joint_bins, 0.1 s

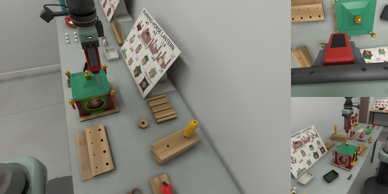R joints 27 7 -34 96 4 78 28, 273 -371 323, 0 0 -100, 100 0 0, 42. Torso joints 442. Base. Camera -187 -355 684, 55 -27 -79, -35 -93 8

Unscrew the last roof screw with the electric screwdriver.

122 117 132 137 122 128 140 74 128 128 128 128
